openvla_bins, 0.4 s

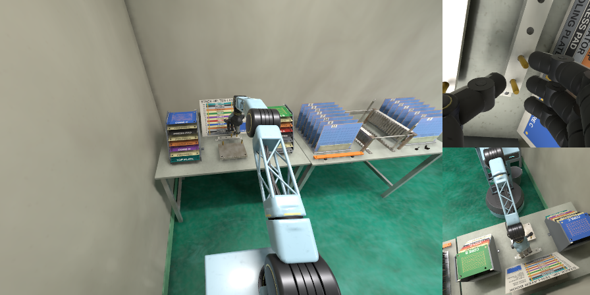R 100 -133 1278, -8 60 79, -36 -76 54, 23, tips 0 -24 176, 30 22 178, 0 22 178, -30 22 178. Base. Head -6 43. Camera 877, 0 -73 -68

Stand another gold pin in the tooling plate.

121 123 135 128 129 127 38 128 128 128 128 128 128 128 128 128 128 128 128 128 128 128 128 128
